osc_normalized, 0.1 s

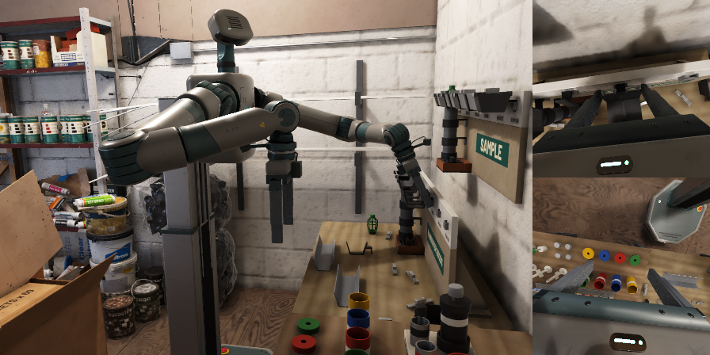R 341 -511 341, 0 0 -100, 0 100 0, 128. L 746 113 266, 43 0 -90, 0 -100 0, 92. Base. Camera 522 -1449 640, -22 96 -18, 97 22 -3

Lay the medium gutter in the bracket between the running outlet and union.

[-0.006, 0.000, 0.002, 0.000, 0.000, 0.000, -1.00, -0.009, 0.000, 0.016, 0.000, 0.000, 0.000, -0.44, 0.000, 0.000, 0.000]
